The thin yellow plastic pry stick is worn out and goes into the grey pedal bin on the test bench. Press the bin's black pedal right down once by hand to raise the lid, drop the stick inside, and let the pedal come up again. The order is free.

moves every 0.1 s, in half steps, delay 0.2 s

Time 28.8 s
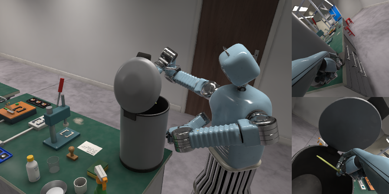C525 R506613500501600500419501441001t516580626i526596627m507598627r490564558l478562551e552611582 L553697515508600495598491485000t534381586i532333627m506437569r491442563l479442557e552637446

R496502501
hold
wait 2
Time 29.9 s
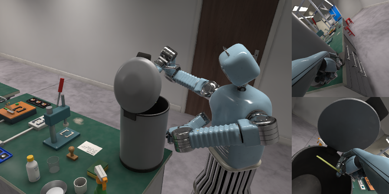C525 R505609501501600500419501441010t516576626i526602627m507603627r490564558l478562551e551608582 L553697515508600495598491485000t534381586i532333627m506437569r491442563l479442557e552637446

R447470560t501491501i500509500r500499508l501499506
R437486577t500495500r500500505l501501504
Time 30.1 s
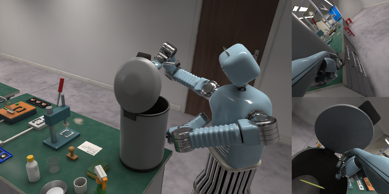C525 R504606503501600500419501441033t516566627i526615627m507615627r491563562l478561555e551607582 L553697515508600495598491485000t534381586i532333627m506437569r491442563l479442557e552637446

R434498582r500501504l501501504
R434504582r500500503l501500502
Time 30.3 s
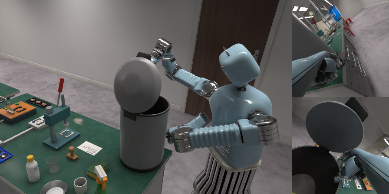C525 R497602510501600500419500441043t516560629i526619627m507620627r491563566l479561558e552607582 L553697515508600495598491485000t534381586i532333627m506437569r491442563l479442557e552637446

R434504582r500500503l501500502
R432504584 Li501508505
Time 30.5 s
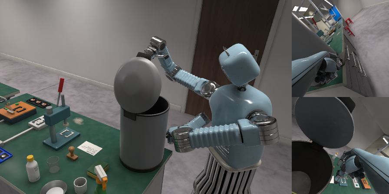C525 R490602519501600499419500441045t516558628i526619627m507620627r491564568l479562560e553609583 L553697515508600495598491485000t534381586i532333627m506437569r491442563l479442557e552637445

R432504584r500500502l501500502
R432504582
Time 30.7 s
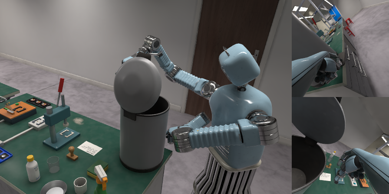C525 R483603528501600499420500441045t516558628i526619627m507620627r491563570l479561561e553610583 L553697515508600495598491485000t534381586i532333627m506437569r491442563l479442557e552637445

R432504582
R431504580 Li501508504
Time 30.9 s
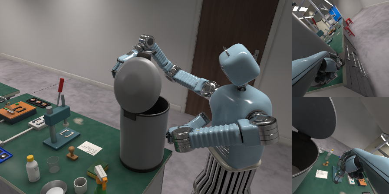C525 R475603538501600499420501441045t516558628i526619627m507620627r491563571l479561562e552609582 L553697515508600495598491485000t534381586i532333627m506437569r491442563l479442557e552637446

R433502578
R446502563
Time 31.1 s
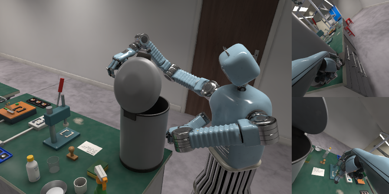C525 R468603547502600499420501441045t516558628i526619627m507620627r491563572l480561563e550608581 L553697515508600495598491485000t534381586i532333627m506437569r491442563l479442557e552637446

R461502545
R477502525
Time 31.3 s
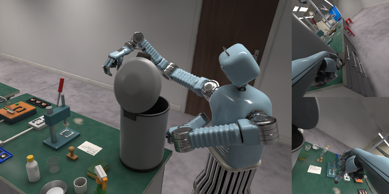C525 R461603555502600499420501441045t516558628i526619627m507620627r491563572l480561563e546605577 L553697515508600495598491485000t534381586i532333627m506437569r491442563l479442557e552637446

hold
hold
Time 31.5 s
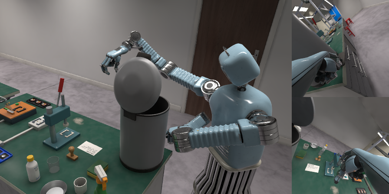C525 R458604559502600499420501441045t516558628i526619627m507620627r491563572l480561563e543602575 L553697515508600495598491485000t534381586i532333627m506437569r491442563l479442557e552637446

hold
L502508498
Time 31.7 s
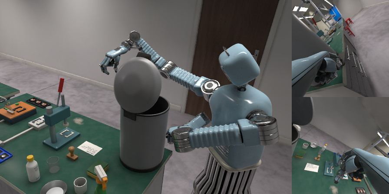C525 R457604560501600499419501441045t516558628i526619627m507620627r491563572l480561563e542602574 L553697515508600495598491485000t534381586i532333627m506437569r491442563l479442557e552637446

L502500498
L502492500
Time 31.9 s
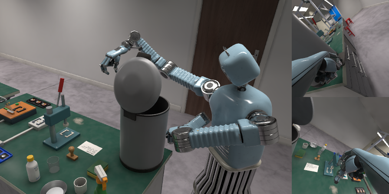C525 R457604560501600500419501441045t516558628i526619627m507620627r491563572l480561563e542602574 L553697515508600495598491485000t534381586i532333627m506437569r491442563l479442557e552637446

L504488499
L503484497i499503502
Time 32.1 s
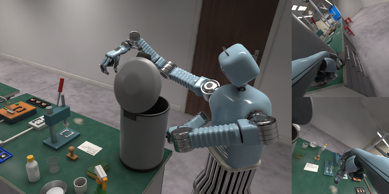C525 R457604560501600500419501441045t516558628i526619627m507620627r491563572l480561563e542602574 L553695515511599494598489485000t534381586i533337629m506437569r491442563l479442557e552637445

L502482498
L500482500i499500500
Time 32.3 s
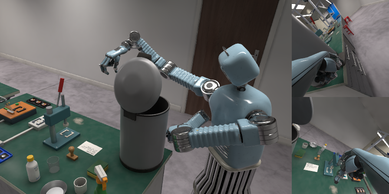C525 R457604560501600500419501441045t516558628i526619627m507620627r491563572l480561563e542602574 L554694515512599493598487485000t534381586i533340631m506437569r491442563l479442557e552637445

L500482500i499500500
L502482498i499499499e495482503
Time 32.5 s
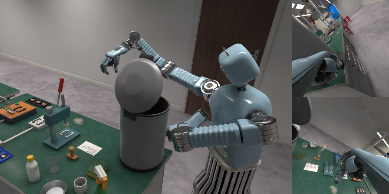C525 R457604560501600500419501441045t516558628i526619627m507620627r491563572l480561563e543602574 L554692515512599493598487485000t534381586i532340631m506437569r491442563l479442557e551636445

L502482500i499498499e493474506
L500482500i499497498e493474506
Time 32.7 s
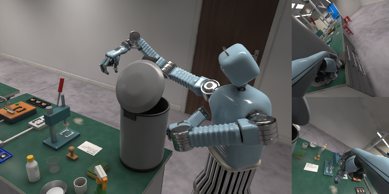C525 R457604560501600500419501441045t516558628i526619627m507620627r491563572l480561563e543602574 L554690515513599493598486485000t534381586i532340631m506437569r491442563l479442557e551635445

L500480500i500495497e491472504
L501478506500506498500e489464506
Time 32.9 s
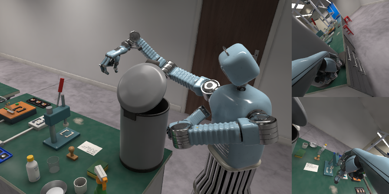C525 R457604560501600500419501441045t516558628i526619627m507620627r491563572l480561563e543602574 L554688515513599493598486485000t534381586i531338630m506437569r491442563l479442557e550631446

L503476512500512498500i501497498e489454506
L506480519502518498500e491448506
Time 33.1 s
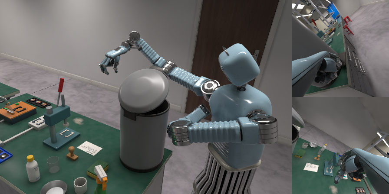C525 R457604560501600500419501441045t516558628i526619627m507620627r491563572l480561563e543602574 L554686515513599493598486484000t534381586i531335628m506437569r491442563l479442557e549629446

L507488525501524496500e493450504
L508492527501526494500e494466499
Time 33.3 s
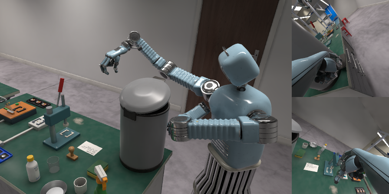C525 R457604560501600500419501441045t516558628i526619627m507620627r491563572l480561563e542602574 L554683517513599492597485479000t534381586i532334627m506437569r491442563l479442557e548624447

L506490529501526494500
L508490529501526496500
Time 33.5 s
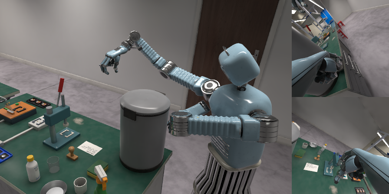C525 R457604560501600500419500441045t516558628i526619627m507620627r491563572l480561563e543602574 L555682520514599491594484469000t534381586i532333627m506437569r491442563l479442557e547618447

L508490529501526496500e495472495
L508490529503526495500e496458499
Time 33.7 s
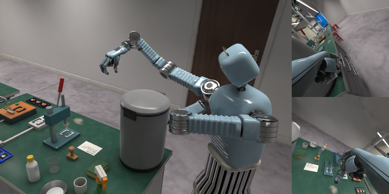C525 R457604560501600500419501441045t516558628i526619627m507620627r491563572l480561563e543602574 L556681523515598489590482460000t534381586i532333627m506437569r491442563l479442557e547616447

L506490529503526493500e498466498
L506492527501528494500e498468498
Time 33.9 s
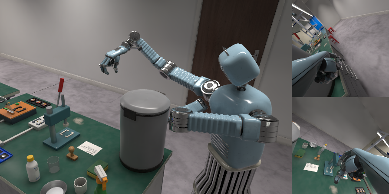C525 R457604560501600500419501441045t516558628i526619627m507620627r491563572l480561563e543602574 L557680526516598488585480451000t534381586i532333627m506437569r491442563l479442557e546613447

L508492527501528496500e501462504
L508490529503526495500e500470502
